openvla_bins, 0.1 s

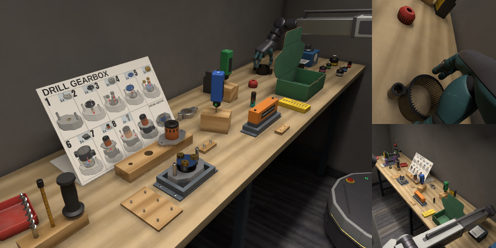R 437 -337 1714, 1 88 47, -89 22 -40, 86, tips 15 -3 122, 24 97 121, 6 98 123, -9 31 78, -18 32 71. Base. Camera 575, -1 -88 -48

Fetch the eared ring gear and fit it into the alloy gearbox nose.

128 131 130 128 128 128 218 128 130 128 128 126 128 128 126 128 128 128 128 128 128 128 128 128 128
